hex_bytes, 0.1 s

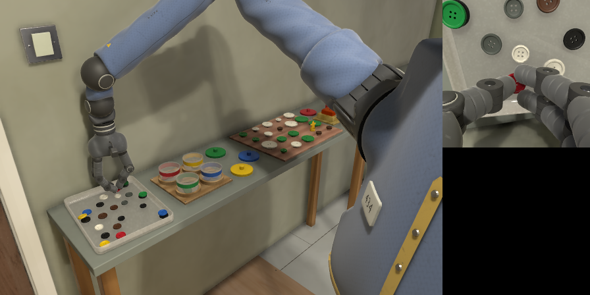R -348 580 949, 0 100 0, -89 0 -46, 0, tips 0 -12 177, 15 7 177, -15 12 179. Base. Camera 612, -1 44 90, 100 3 0

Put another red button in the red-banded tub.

8007D575A800800800FF18007F380180081280980080C800800800800
